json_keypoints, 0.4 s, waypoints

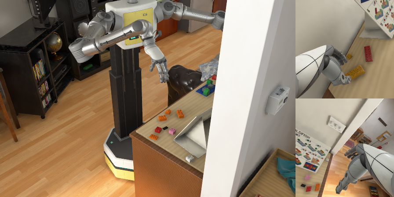R 661 -200 456, 0 0 -100, 100 0 0, 104, tips 9 -10 133, 25 112 135, 7 113 135, -11 113 131. L 685 532 112, 0 -1 -100, -93 36 0, 47, tips 13 -19 134, 25 -82 135, 7 -82 135, -11 -44 71. Base. Camera 1718 -912 1187, -70 43 -57, 53 85 -2
{"right": {"points": [661.1, -199.9, 576.1, 598.9, -200.2, 456.2, 722.6, -200.2, 455.9], "thumb": [8.8, -10.0, 133.1], "index": [24.9, 112.2, 134.9], "middle": [6.5, 112.7, 135.3], "ring": [-11.4, 113.1, 131.3]}, "left": {"points": [684.8, 533.0, 231.7, 653.5, 544.4, 111.6, 716.2, 520.2, 111.8], "thumb": [13.4, -18.7, 133.9], "index": [25.3, -82.1, 135.1], "middle": [7.3, -82.1, 134.9], "ring": [-10.5, -43.6, 71.4]}, "base": [0.0, 0.0, 0.000]}

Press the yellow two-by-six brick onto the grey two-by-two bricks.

{"right": {"points": [659.7, -199.9, 576.7, 597.6, -200.0, 456.9, 721.3, -199.9, 456.6]}, "left": {"points": [692.3, 535.0, 196.0, 660.9, 547.7, 76.0, 723.6, 522.8, 76.0], "thumb": [13.8, -18.7, 133.9]}}
